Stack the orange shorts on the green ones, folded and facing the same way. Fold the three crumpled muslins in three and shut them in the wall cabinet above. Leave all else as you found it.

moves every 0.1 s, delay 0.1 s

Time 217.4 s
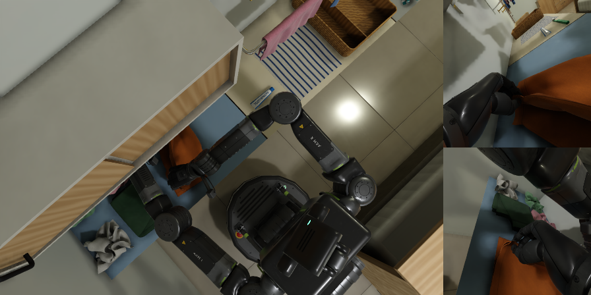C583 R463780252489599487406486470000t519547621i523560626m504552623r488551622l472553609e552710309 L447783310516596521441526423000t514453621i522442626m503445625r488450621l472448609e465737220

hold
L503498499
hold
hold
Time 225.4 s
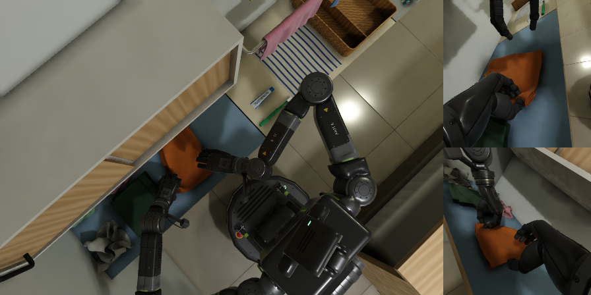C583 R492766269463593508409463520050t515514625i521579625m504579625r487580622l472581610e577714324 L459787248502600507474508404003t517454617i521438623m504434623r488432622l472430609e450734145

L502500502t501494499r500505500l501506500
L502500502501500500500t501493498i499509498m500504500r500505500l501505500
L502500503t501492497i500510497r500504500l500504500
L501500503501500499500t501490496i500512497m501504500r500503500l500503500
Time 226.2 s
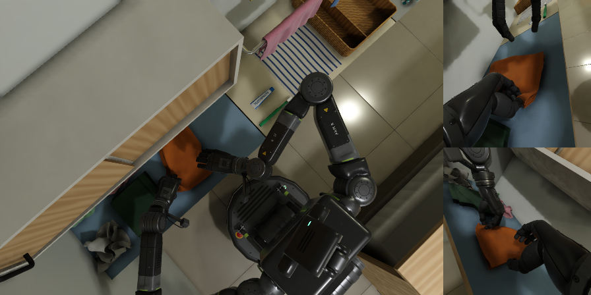C583 R492766269463593508409463520050t515514625i521579625m504579625r487580622l472581610e577714324 L459787250503599511474511404000t517453619i521440625m505443623r488442622l473440609e450734145

Lt501484493m500504499r500502500l500502500
Lt502484492i499517494m500505498r500502500l500502500
L501501500t502483492
Li499518493m500505498r500502500l500502500
Lt502482491
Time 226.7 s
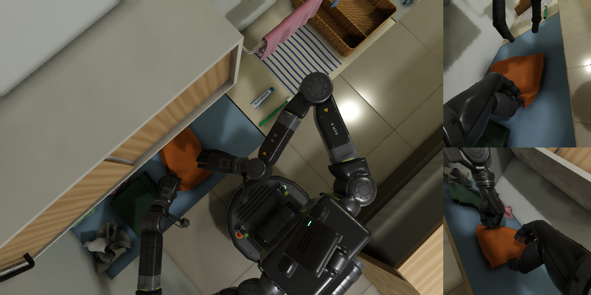C583 R492766269463593508409462520050t515514625i521579625m504579625r487580622l472581610e577714324 L459787250504599512474513404000t517453620i521440625m504446623r488446622l472444609e450735145

hold
Lr500501500l500501500
Li498519493
hold
Lt501482491
Lt501481491m501502500r500501500
L501500500
L501497500l500501500
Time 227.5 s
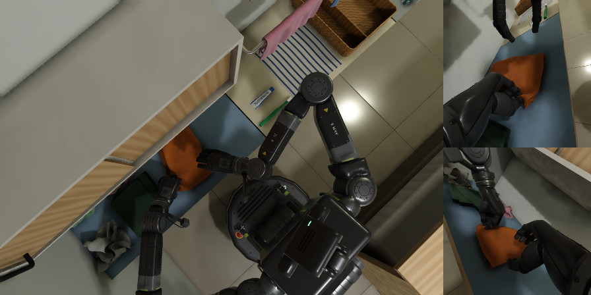C583 R492766269463593508409462520050t515514625i521579625m504579625r487580622l472581610e577714324 L459787250504599512474513404000t517452621i522440626m504450622r488448622l472446609e450735145

L501494501t501481490i498520492m500503499
L501490501500499501500i498521492r500501500
L500489500500498501500l500501500
L500488500500498500500t501481490
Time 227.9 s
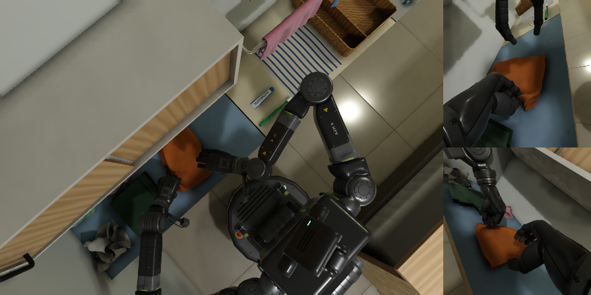C583 R492766269463593508409463520050t515514625i521579625m504579625r487580622l472581610e577714324 L459784251503599512475512404000t517452621i522440626m505451622r488449622l472447609e450734145

L501489500
L501489501500499500500
L500489501500498500500t502481490
L500489500
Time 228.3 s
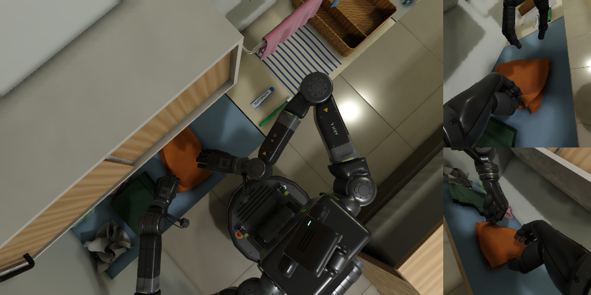C583 R492766269463593508409462520050t515514625i521579625m504579625r487580622l472581610e577714324 L459780251503599512477512403000t517451621i523440626m505451622r488450622l472448609e450733145

L500490500500499500500
hold
hold
Lr500501500
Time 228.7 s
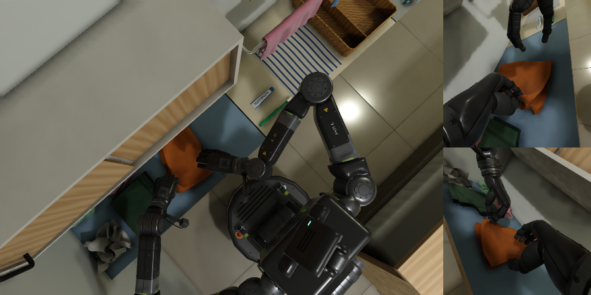C583 R492766269463593508409463520050t515514625i521579625m504579625r487580622l472581610e577714324 L458777251503599512478512403000t517451621i523440626m505451622r488450622l472448609e450732145

hold
L502498500
hold
L501501500500501501500
L501505499500505500500
L501508498500507500500
L501509498500508500500
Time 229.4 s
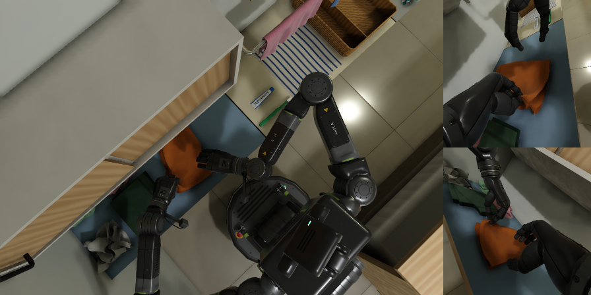C583 R492766269463593508409462520050t515514625i521579625m504579625r487580622l472581610e577714324 L458779251504599512474512404000t517451621i523440626m505451622r488451622l472448609e450732145

L502507498500507500500
hold
hold
L501499500
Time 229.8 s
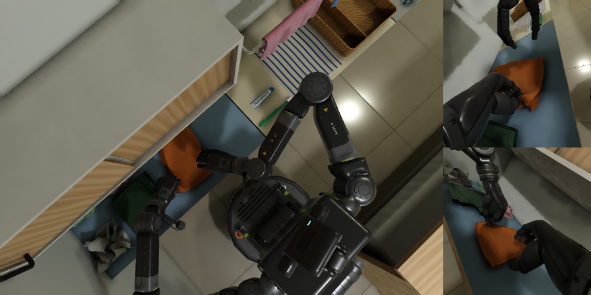C583 R492766269463593508409462520050t515514625i521579625m504579625r487580622l472581610e577714324 L459781250504599512467512406000t517451621i523440626m505451622r488451622l472448609e450734145

hold
hold
hold
L501500500
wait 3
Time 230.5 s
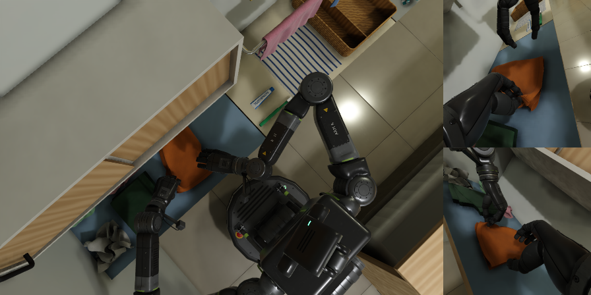C583 R492766269463593508409463520050t515514625i521579625m504579625r487580622l472581610e577714324 L458782250504599512467512406000t517451621i523440626m505451622r488451622l472448609e450734145

L501498499500502500500t502484492i497520493m500501500r500499500
L501498499500504500500t500495498i497513496m500497502r500496500l500497500
L501499499501505500500t499512503i498501498m500492502r500487501l500491500
L501499498501505500500t499512503i499503498m499492502r500493500l499493500
L501499498501504500500t499519503i500497499m499488502r500492500l500491500e499496501
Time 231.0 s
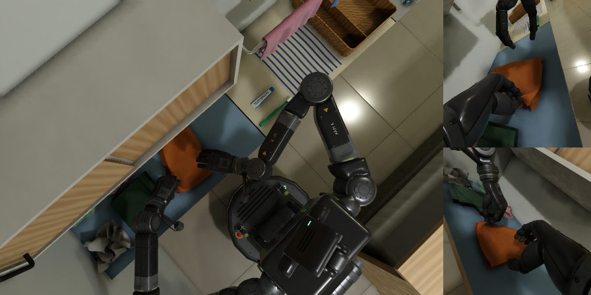C583 R492766269463593508409462520050t515514625i521579625m504579625r487580622l472581610e577714324 L458782250505599512463513408000t516454621i521440626m505449623r488445622l472444609e450734146

L502499498500504500500t499509501i500498500m500495501r500498499l501496500e499497501
L501498498500505500500t500508501i500493501m500492501r500493500l501493500
L501499498500505500500t500501500i500497500m500497500r500497500l500497500
L502499499500505500500t500506500i500493500m500492500r500493500l500493500
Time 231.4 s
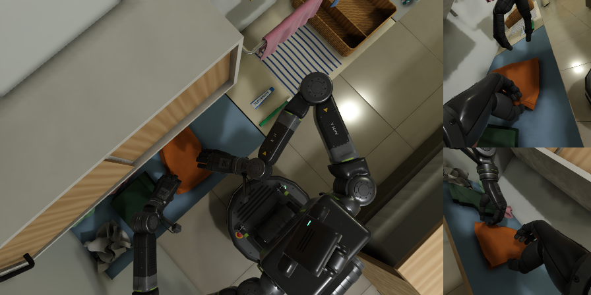C583 R492766269463593508409463520050t515514625i521579625m504579625r487580622l472581610e577714324 L459782249506599512458514410015t515469624i521439625m504439625r488439621l472437609e450734146

L502499499500505500500t500501500i500499500m500498500r500498500l500498500
L502499499500505500500t500506500i500494500m500494500r500494500l500494500
L502499499500504500500t500502500i500498500m500498500r500498500l500498500
L502499498500504500500t500507500i500493500m500493500r500493500l500493500
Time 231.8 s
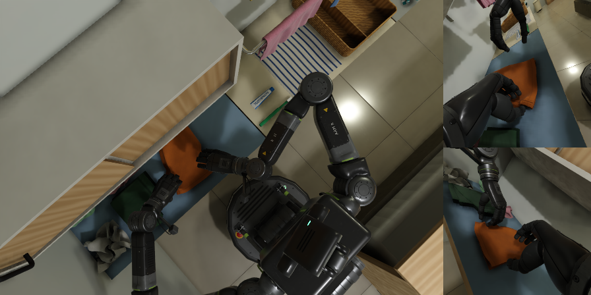C583 R492766269463593508409462520050t515514625i521579625m504579625r487580622l472581610e577714324 L459782248507599512450514414026t515474624i521433625m504432625r488432622l472430609e450734147

L502499498500504500500t500508500i500492500m500492500r500492500l500492500
L502499499500503500500
hold
hold
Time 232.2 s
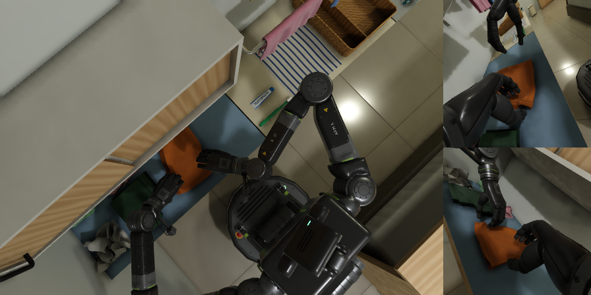C583 R492766269463593508409462520050t515514625i521579625m504579625r487580622l472581610e577714324 L459782247508599512446514417043t515482624i521424625m504424625r487423622l472421610e450735147

hold
L501502501
L501505501
L501507501
L501507501
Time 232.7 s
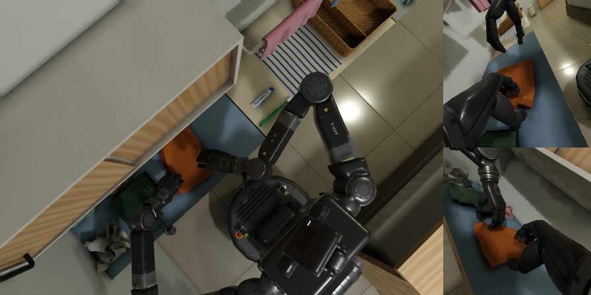C583 R492766269463593508409462520050t515514625i521579625m504579625r487580622l472581610e577714324 L459783248508599512446514417045t515483624i521423625m504423625r487422622l472420609e450735148

L501507502
L501505502t500498500i500503500m500503500r500503500l500502500
L501503502t501495500i500502500m500501500r500506500l500506500
L502503502501500500500t500489499i500504500m500502500
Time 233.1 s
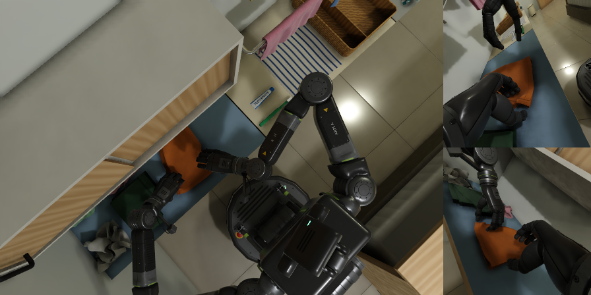C583 R492766269463593508409462520050t515514625i521579625m504579625r487580622l472581610e577714324 L459786248508599511446514417045t515483624i521424625m504423625r488423622l472421609e450736148

L503503503t501480496i500508498m500504499
L504503503502501499500t501479495i500509498m500505499r500502500l500502500
L503501503t502478493i500512497m500508498r500504500l500503500
L503499502501500499500t501484495i500511498m500507499r500505500l500504500
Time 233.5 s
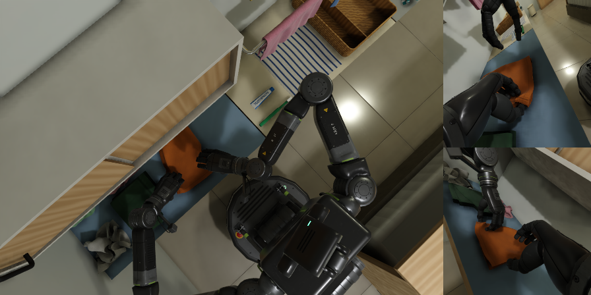C583 R492766269463593508409463520050t515514625i521579625m504579625r487580622l472581610e577714324 L459787249508599512445515418021t516466621i521432624m504428624r488428622l472427609e450737149

L503499502501500499500t501487496i500510498m500507499r500505500l500505500
L503499502t501491497i499508498m500506499r500505500l500505500
L502499502501500500500t501491497i499509498m500505499r500505500l500505500
L502499502501500500500t501491496i500510497m500505499l500504500
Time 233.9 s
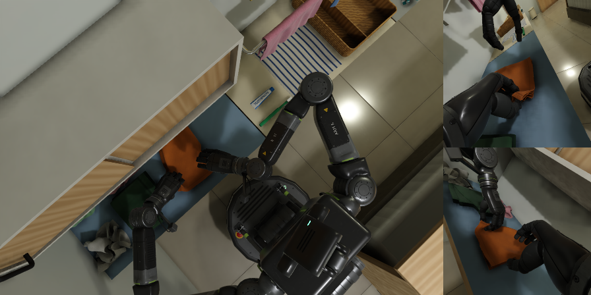C583 R492766269463593508409462520050t515514625i521579625m504579625r487580622l472581610e577714324 L460787250510599514445517418002t517454618i521438623m504436623r488435622l472432610e450738149

L503499502501500499500t501489495i500511497m501505499r500503500l500504500
L503499502501500499500t501488495i500512496m501505499r500503500
L503500502t501487494l501502500
L503500502501500500500t501486494i499513496m500505499r500502500l501502500
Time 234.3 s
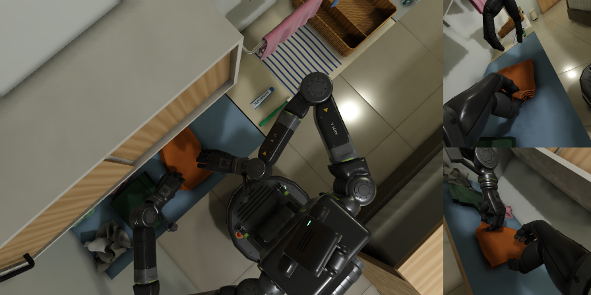C583 R492766269463593508409462520050t515514625i521579625m504579625r487580622l472581610e577714324 L461787251511598515446519418000t517454619i521439624m504439623r488439622l472437610e450738150

L503500502502500500500i499514496r500502500
L502499502m500506498r500502500l500502500
Lt501485493i499515495m500506498r500502500
L502500501t501484493m500506498r500502500l500502500
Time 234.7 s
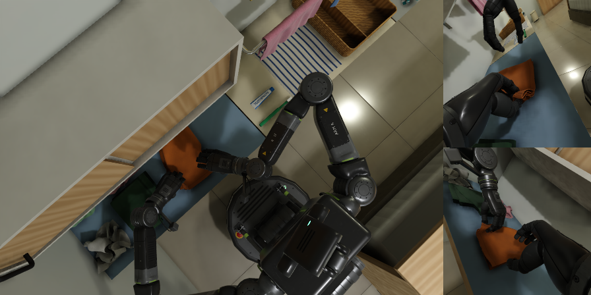C583 R492766269463593508409462520050t515514625i521579625m504579625r487580622l472581610e577714324 L461787252511598517446521419000t517454620i521439625m504440624r487441622l473439610e450739150

Li499515494m500506498
Lt502483492i500516494m500507498r500502499
Ll500501500
Li500517494r500502500
Lt502482491m501507497l500501500
hold
Ll500501500
Lr500501499
hold
L501499500
L500497499r500501500
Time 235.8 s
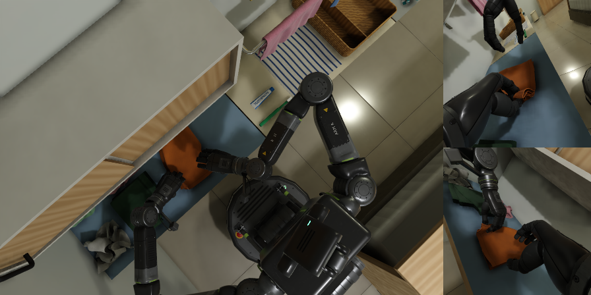C583 R492766269463593508409463520050t515514625i521579625m504579625r487580622l472581610e577714324 L461787252511598518446521419000t517454620i521439625m504441625r487444622l473443610e450739150

L500495499
L500493500m500508497
L500491500500499500500
L499491500i499518494r500501500
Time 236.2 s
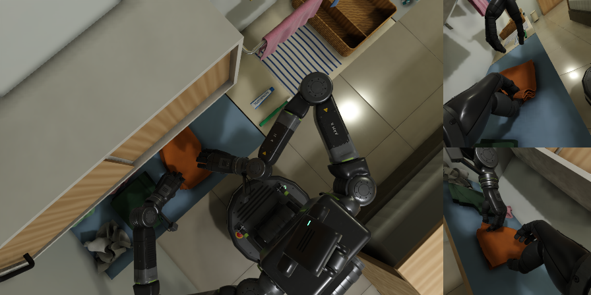C583 R492766269463593508409463520050t515514625i521579625m504579625r487580622l472581610e577714324 L461785252511598517446521419000t517454620i521439625m504441625r487445622l473443610e450738150

L499490500501497499500l500501500
L499489500501495499500t501481491
L499488500501494500500i498518493m501508497r500501500
L499487501501495500500r500502500l500501500
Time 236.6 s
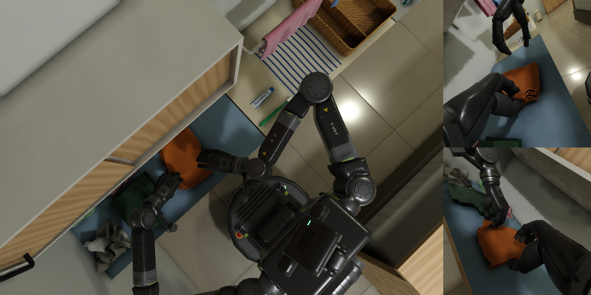C583 R492766269463593508409462520050t515514625i521579625m504579625r487580622l472581610e577714324 L460782252511598519450522416000t517454621i522440626m504441625r487445622l473444610e450737148

L498486501501494500500t501480490i499519493
L498485501501494499500m500509496e500491495
L499484501501494499500
L499484501501495500500t501479489l500501500
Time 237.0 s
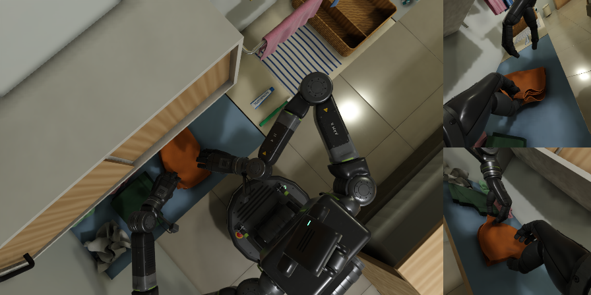C583 R492766269463593508409463520050t515514625i521579625m504579625r487580622l472581610e577714324 L459776253510597521457523413000t518454621i523440626m504441625r487446622l472445610e450734146

L499490500
L500496500500499500500i497519492
hold
Lr500501499
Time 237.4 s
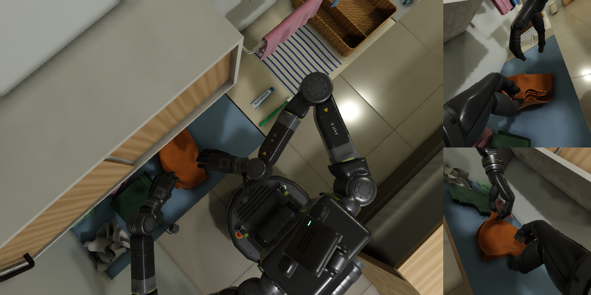C583 R492766269463593508409463520050t515514625i521579625m504579625r487580622l472581610e577714324 L458772253510597522461524411000t518454621i523440626m504442625r487446622l472446610e450733145

hold
R502499499500501500500t500499500i500502500m500501500r500501500l500502500 L501497500
R503501497501503502500 L499493502500498500500
R503504495501504504500t500498500i500502500m500502500r500502500l500502500 L497488504500496500500
R503505494501505504500m500502500e487509495 L496486504500495501500
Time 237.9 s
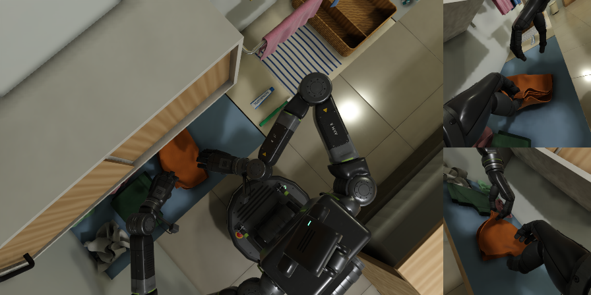C583 R492766268463592509410462521051t515514625i521580625m504580625r487580622l472583610e576714324 L458771253510597522462524411000t517454621i522440626m504442625r487447621l472446610e450732145

R503505493501506504500t500497500i500502500m500503500r500502500l500502500e484509493 L497486504500495501500
R503506492501506504500r500502500e483510492 L496486505500495500500
R502507492501506503500t500498500i500502500m500502500r500502500l500502500e482512491 L496487505500495500500
R501507492501506502500t500498500i500502500m500502500r500502500 L496487505500495500500
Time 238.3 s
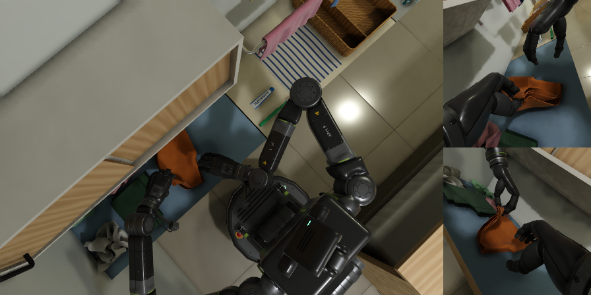C583 R493768266459590513414457527056t515512625i521582625m504582625r487582622l472585610e569719321 L456767255508597523468524408000t517454621i522440626m504442625r487447621l472446610e449730146

R500506491501506502500 L496487505501496500500
R501504494501504502500 L498491504
L500496501500499501500
hold
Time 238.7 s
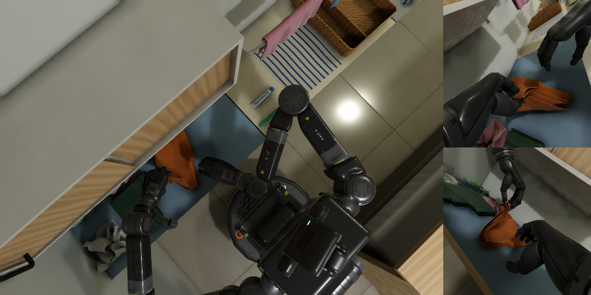C583 R492772262457588518418453534060t514509625i521584625m504584625r487584622l472586610e563723318 L454762257507597524474525407000t517454621i522440626m504442625r487447621l472446610e449729147

hold
L502499500
hold
B499500500
B490501500
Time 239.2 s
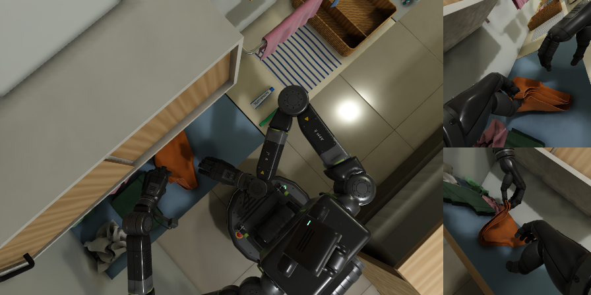C583 R493772263457588518418453534060t514509625i521584625m504584625r487584622l472586610e562723317 L454762257506597523474524406000t517454621i522440626m504442625r487447621l472446610e449729148

B476502500
B462503500
B455504501
B459504501
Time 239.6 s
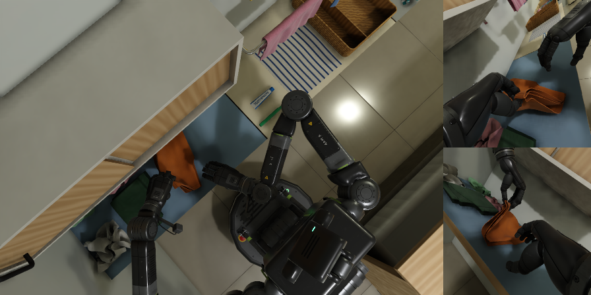C583 R498772256457588518418453534060t514509625i521584625m504584625r487585622l472586610e568723310 L459762251507597523474524406000t517454621i522440626m504442625r487447621l472446610e455729140

R499500501 B471503501
hold
hold
hold
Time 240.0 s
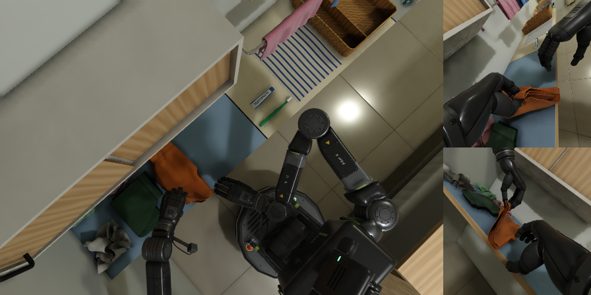C583 R507771244456588518419452533060t514509625i521584625m504584625r487584622l472586610e576723300 L468761239506597524474525407000t517454621i522440626m504442625r487447621l472446610e463729130

hold
hold
R504497497
hold
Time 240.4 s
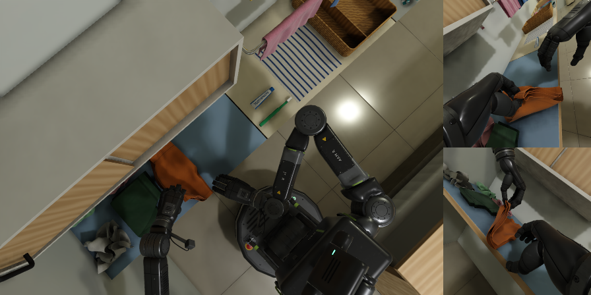C583 R506772246457588518418453534060t514509625i521584625m504584625r487585622l472586610e576723301 L467762241506597523474524406000t517454621i522440626m504442625r487447621l472446610e462729131

hold
hold
hold
hold
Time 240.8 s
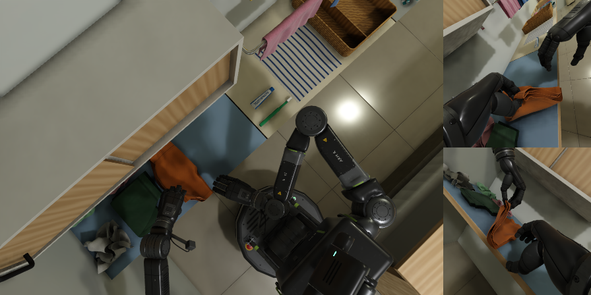C583 R506772246457588518418453534060t514509625i521584625m504584625r487585622l472586610e576723301 L467762241506597523474524406000t517454621i522440626m504442625r487447621l472446610e463729131

hold
Rm500499500 L501499499
R502502498500498500500 L502501496
R502506496500496500500t501501500m500500501 L503503492
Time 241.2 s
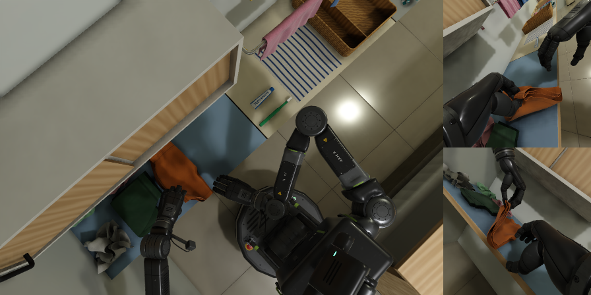C583 R506772246457588518418453534060t514509625i521584625m504584625r487585622l472586610e576723301 L467762240506597523474524406000t517454621i522440626m504442625r487447621l472446610e463729131

R502507495500495500500i500499500m500499500 L503504489
R502507495500495500500t501500500m500499500r500499500l501499500 L503505489
R502508495500495500500t500501500 L503506490
R501508495500495500500t499500500 L502507491
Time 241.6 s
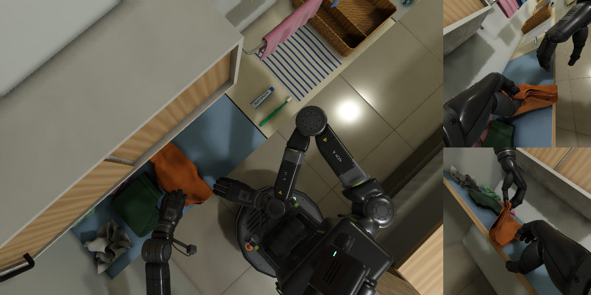C583 R506775244456588515416453528059t515510625i521583625m504583625r487584622l472586610e577725301 L468764236506597523474524406000t517454621i522440626m504442625r487447621l472446610e464729127

R500508495500496500500t500501500 L502507492501500499500
R500508495500496501500r500499500l500499500 L502507491502500499500
R500508495500495501500t500505500i500497500m500499500e500502500 L501508491502500500500
R500507496500496500500t500501500i500499500 L501507493502500500500
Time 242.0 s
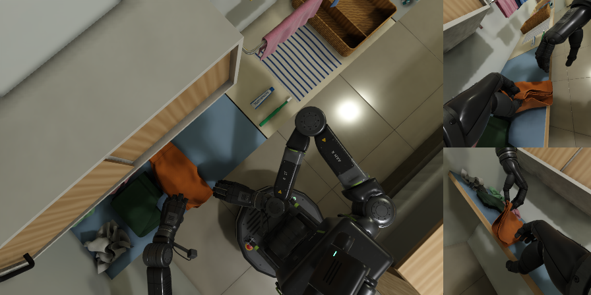C583 R506779241455588512415453522058t515510625i521583625m504583625r487584622l473585610e577728302 L468768233507597525475526407000t517454621i522440626m504442625r487447621l472446610e466730122

R500504498 L501505496
R500501499499499500500
R501499500
hold
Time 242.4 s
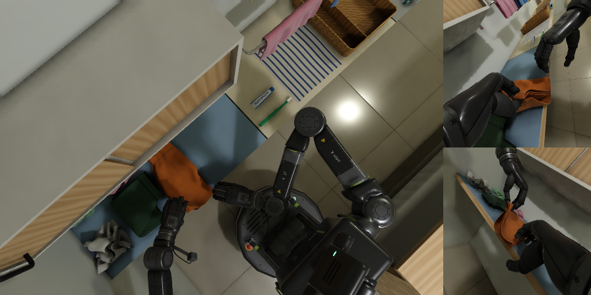C583 R505781240454588510414453519055t515512625i521582625m504582625r487583622l473584610e577728302 L468770231507596527475528407000t517454621i522440626m504442625r487447621l472446610e467731120

hold
R493504499501502502500
R485509498502505504500
R483511498501506505500
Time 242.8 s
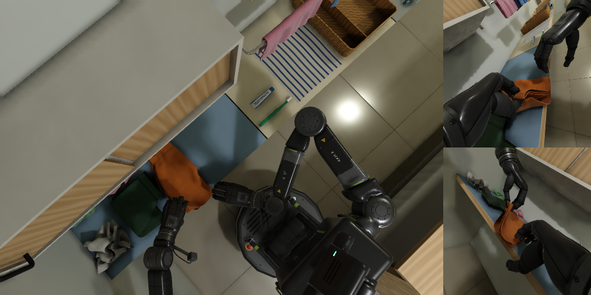C583 R505781240454588510414453519055t515512625i521582625m504582625r487583622l473584610e576729301 L468770231507596526475527407000t517454621i522440626m504442625r487447621l472446610e467731120

R484508498501506505500
R485505500501506505500e486510487
R486503500502505505500
R488501501501504503500
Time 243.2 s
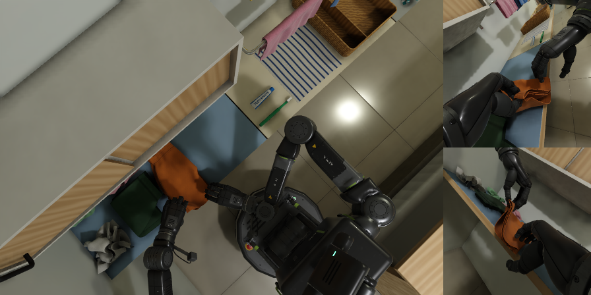C583 R496786240449584517420446526055t515512625i521582625m504582625r487583622l473584610e570735296 L468770231507596526475527407000t517454621i522440626m504442625r487447621l472446610e467731120

R489500502500503502500
R489499502500502501500
R489500503501502501500
R490499503501502501500
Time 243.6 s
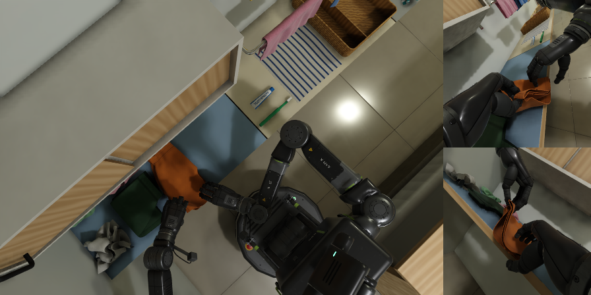C583 R492786240447583519423444529055t515512625i521582625m504582625r487583622l473584610e567737293 L468770231507596526475527407000t517454621i522440626m504442625r487447621l472446610e467731120

R492499503500502501500
hold
R500499501
hold
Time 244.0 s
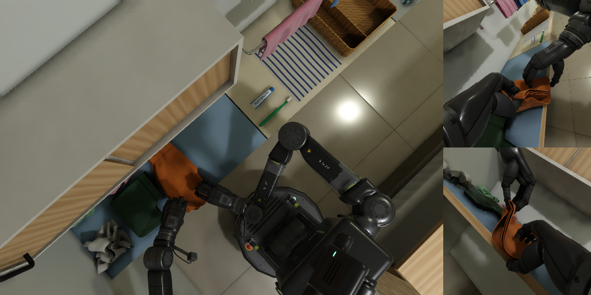C583 R487786242447582522424443531055t515512625i521582625m504582625r487583622l473584610e566738292 L468770231507596526475527407000t517454621i522440626m504442625r487447621l472446610e467731120

hold
R498499502t500503500i500498500m500499500r500495500l500496500e498496499
R495499504t500508500i500496500m500498500r500494500l500494500
R497497503t500501500i500499500m500499500r500497500l500498499
R501495501t500507499i500496500m500497500r500496500l500496500
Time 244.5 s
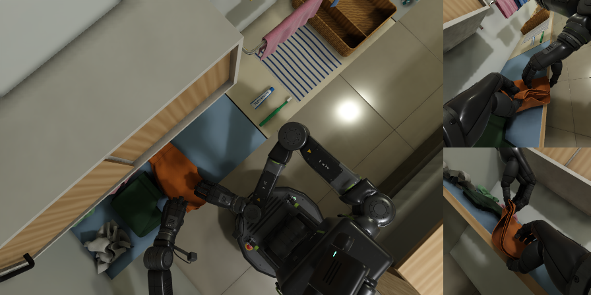C583 R486786242447582522424443531051t515515625i521580625m504581625r487579622l473580610e566737291 L468770231507596526475527407000t517454621i522440626m504442625r487447621l472446610e467731120

R503494500t500501500i500498500r500499500l500499500
R504495499t500503500m500499500r500497500l500497500
R503495499t501511498i500493499m500496499r500496500l500497500
R502495499t500504500i500495500m500495500r500496500l500497500
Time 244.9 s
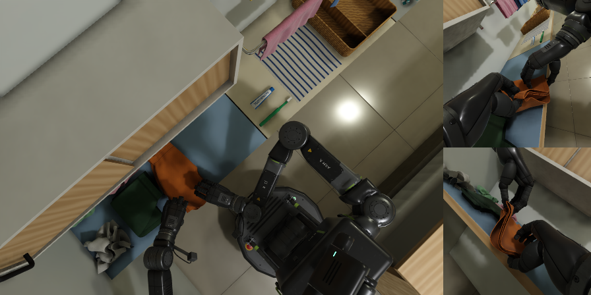C583 R486785243447582522424443531045t515518624i521578625m504579625r487576622l473577609e566736292 L468770231507596526475527407000t517454621i522440626m504442625r487447621l472446610e467731120

R501495500i500496500m500495500l500498500
R501496500t499500501i500496500m500496500r500496500l500496500
R500497501m500495500r500497500
R499498501t500504500i500496500m500495500r500495500l500495500
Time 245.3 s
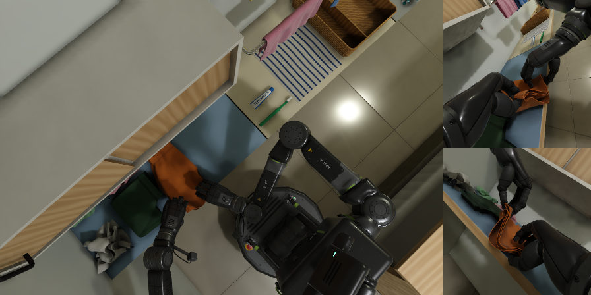C583 R486783243447582522424443531034t515523624i521571625m504573625r487572622l473574609e566736292 L468770231507596526475527407000t517454621i522440626m504442625r487447621l472446610e467731120

R499499501i500497500m500496500r500497500
Rt500504499i500499500m500499500r500496500l500496500
R500500501t501514496i499494498m500497499r500496500l500496500
R500500501t500504500i500496500m500496500r500496500l500496500
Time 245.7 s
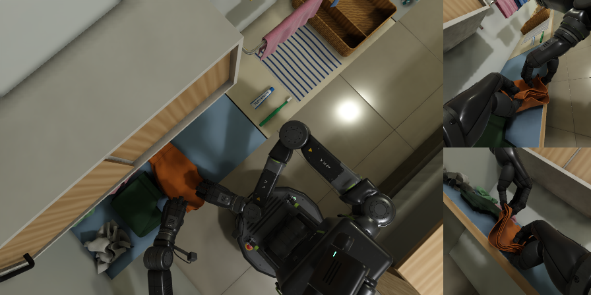C583 R486783243447582522424443531026t515527624i521567625m504568625r487567622l472568609e566736292 L468770231507596526475527407000t517454621i522440626m504442625r487447621l472446610e467731120

R500500501r500497500l500497500
R501500500t499498502i500499501m500496501r500496500l500496500
R501501500t500502501i500497501m500496501
Rt500504500i500496500m500495500
